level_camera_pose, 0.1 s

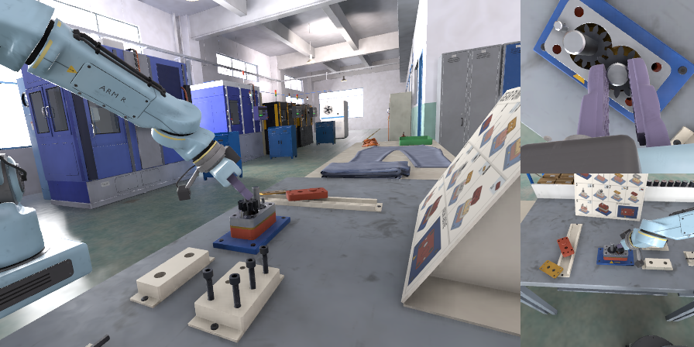R -45 138 560, 58 79 19, 31 0 -95, 15. Camera 237, -1 18 98, 100 8 0
R489535390558579519531500405015

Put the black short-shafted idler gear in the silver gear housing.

R489535390559579519531500405000
